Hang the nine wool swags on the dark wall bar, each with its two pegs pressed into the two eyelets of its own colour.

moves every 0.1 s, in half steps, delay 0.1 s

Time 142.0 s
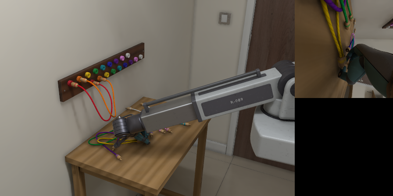C526 R504702554571569513486495599000t516535604i519557604m506536586r491531578l482532571e499658519

Rt501504500
Rt501502500i500499499
R503500501t501502498i500497497m500499499r500500498l501500499
R515486495t501505497i501494496m500498496r500499496l501499496
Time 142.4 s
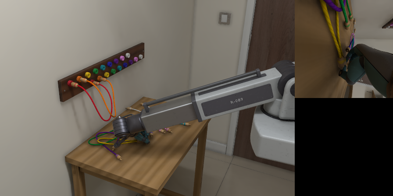C526 R504702554571569513486495599000t517537604i519555603m506536586r491531578l482532571e499657519

R534472489t501505497l502499496
R554474484t501502498i501496498m500498496r500499496l502499496
R566490481t500501499i500498499m500498496r500499496l502500496
R557512485m500499496r500499496l501499496
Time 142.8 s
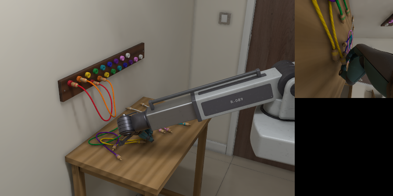C526 R511698552571569513486495599000t517538604i520554603m507534582r492531575l483531566e506654517

R540524491t500501499
R518520496i500499499m500500501r500500501l500500501
R506506499500500500500t500499500i501500500m500501503r500501502
Ri500501500r500501502l500500502
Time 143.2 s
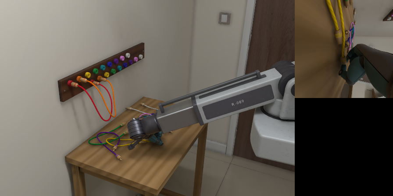C526 R520701549571569513486495599000t517538604i519555603m507534579r492530572l483530563e515656515

R498494501t500499500l500500502
R495482498498500505500t500499500
R491470495493500514500t500496500i499502500
R490472493486500533500t500492501i499509502m500500502r500500501l500501502
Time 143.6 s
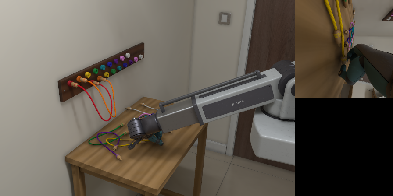C526 R520699549570570513486495599000t517536604i519556603m507534582r492531574l483530565e515654515

R490480491479500547500t500490500i498511502m500501503r500500502
R486484489478500549500t500491500i499511502m500501503r500501502l499501504
R483484486481500541500t500496500m500501503r500501502l500501502
R487490490488500523500l500501502
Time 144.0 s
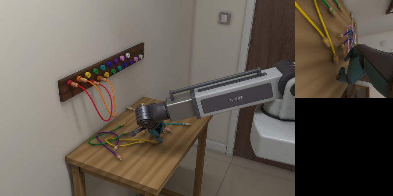C526 R517695546547588503486503599010t517526604i518567605m507535584r492531576l482531567e524641517

Rt500501500l500501502
hold
Rl500500502
Rm500501500
hold
R499500503500504491500t500501500i500499500
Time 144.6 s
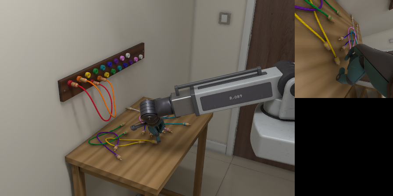C526 R515694545538592499486507599012t517526604i518570606m507536586r492532578l482532570e527638517

R495502504504514474500t500505499i500495498m500499499r500499498l500500499
R488506508505518467500t500501500i500498500m500500501r499500500l500501500
R480510513503514472500t500503499i500496498m499500500r500500499
R482518514501508482500t500500501i500501500m499500501r500500501l500500501
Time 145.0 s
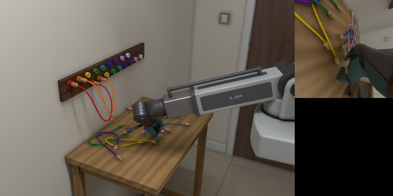C526 R514694545551586497495506600008t518528604i518567605m507536586r492531577l482532570e518641518

R491528509
R497530503t500499500
R501526502
R499520503t500503500i500497500r500500499
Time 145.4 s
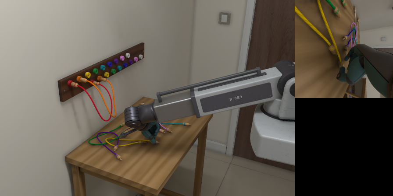C526 R512699547557582496499506600008t517529604i518567605m506536587r492531579l481532570e511647520

R499512503t500505500i500496500
Ri500496500
R501502502i501496500
Ri501495499
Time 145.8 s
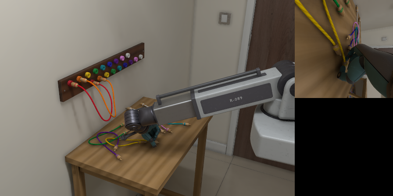C526 R512702547557582496498506600003t517532604i518564605m506536587r492532578l481532570e511649520

Rt500501500
R498504501t500500499i500498499
Rt501506497i501494497m501499497r500499497l501500498
Rt501511494i502489494m501498496r500499496l502499496
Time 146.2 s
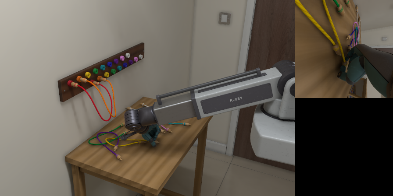C526 R512702547557582496499506600001t517533604i519561604m506536587r492532578l481532570e511649520

Rt502513493i503488493m500498496r500499496
Rt502513494i503487493m500498496r500499496l502500496
Rt502514493m500498496r500499496l502500496
Rm500499496r500499496l501499496
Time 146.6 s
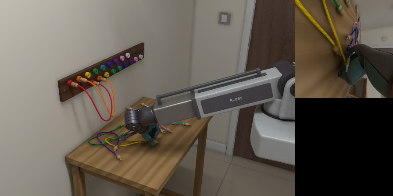C526 R512702547557582496499506600000t517535603i521559603m506534582r492530574l483531566e511649520

R506488499t501512494i502490495m500499496r500499496l501499496
R515466495t501513492i502488493m500499496r500499496l500499496
R523438492499498498500t501512493m500499496r500499496
R522410490499494498500t501507496i499492495m500499496r500499496l500500497
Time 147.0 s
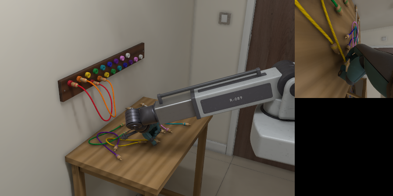C526 R513699546557582496498506600000t518536603i521560604m507532577r492529570l484530560e513647519

R520390491502484499500t501504499i496497498m500500497r500500496
R517380494505472498500t501505498i497495497m500501498r500500496l501501499
R512378497507462497500t500507496i500492494m500501498l501501499
R506378499507456497500t500508494i501491493r500500497
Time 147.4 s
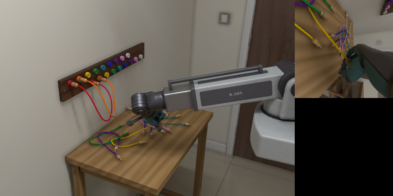C526 R518674544557582506484504599000t519541602i521553602m507532569r492528565l483530557e523624513

R501380502507454497500t500509494i501491493
R495382504506456495500t501511493i502490492l500500501
R490386507507460490500
R484388509505464487500t501515491i503487490
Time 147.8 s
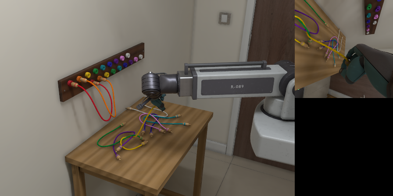C526 R518649545554580527454501589000t519542602i520552601m507532568r492528564l483531556e532605508

R479392512502466486500
R475394513499466487500
R473396514497462488500t501515490
R470398516494456492500
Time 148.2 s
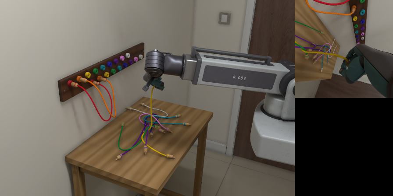C526 R515629547553575540436504577000t519543603i520552602m507532568r492528564l483531556e533592508

R466400517491450495500
R462402517488446499500
R459404516489440505500
R456406513490432511500
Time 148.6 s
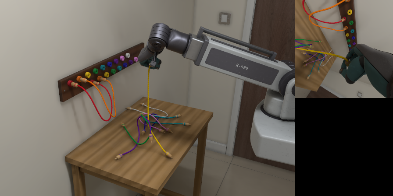C526 R506606550537577552412511545000t518543603i520552602m507532568r492528564l483531556e538569515

R454408510492428517500
R451408504495424524500
R450418487499426527500
R450434461500432529500
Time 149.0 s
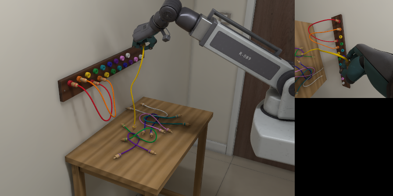C526 R497589551503582558400503501000t518543603i520552602m507532568r492528564l483531556e545558522

R449462435498436525500
R448494418495438518500
R446530419493440514500
R443560436494442516500
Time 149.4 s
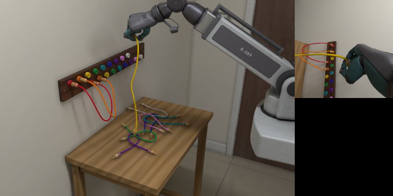C526 R484580536460579547414486451000t518543603i520552602m507532568r492528564l483531556e547557526

R446584476491444519500
R455594522491450524500
R468594565491458524500
R479588590491462519500
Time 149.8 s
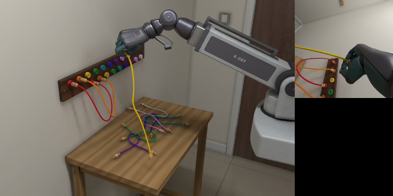C526 R474594531438574527437475426000t518543603i520552602m507532568r492528564l483531556e543572535

R484580606494470511500
R484574612496482506500
R484568612499490503500
R484560610t502513491i503488491
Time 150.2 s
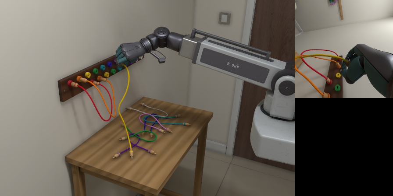C526 R470611550427568509457466416000t518543603i520552602m507532568r492528564l483531556e538589560

R481550605t502514490i503488490
R479538595t502513491i503489491
R479530580t501512492i502490492l501500500
R481520565t501511493
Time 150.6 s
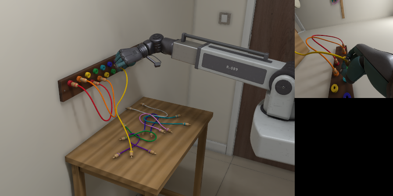C526 R466622572426567508459465416000t518543603i520552602m507532568r492528564l483531556e533598580

R483514551i502491493
R486508537
R491504524l500500501
R496502511
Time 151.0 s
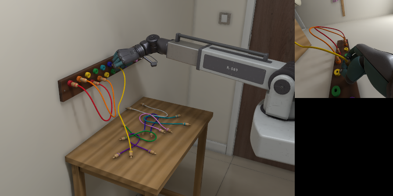C526 R462625583427568508459465416000t518543603i520552602m507532568r492528564l483531556e529600590

hold
hold
R498500501
hold
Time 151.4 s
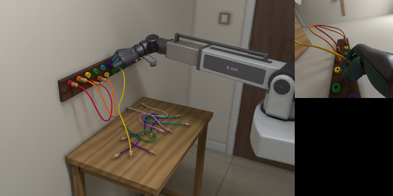C526 R462625585427568508459466416000t518543603i520552602m507532568r492528564l483531556e528601591

hold
R498500501
hold
R498500501
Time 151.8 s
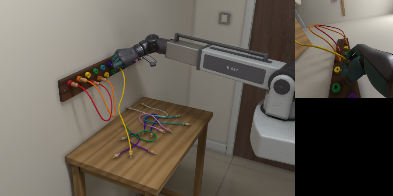C526 R462625585427568508459466416000t518543603i520552602m507532568r492528564l483531556e528601591

hold
hold
R516486493
R538470481
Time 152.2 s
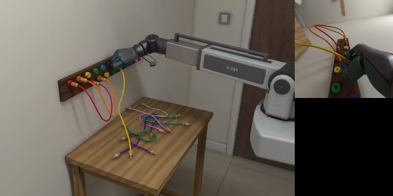C526 R462625585427568508459466416000t518543603i520552602m507532568r492528564l483531556e528601591

R559458471
R570454466
R578452463i502490492
R578456463t501513491i502489491
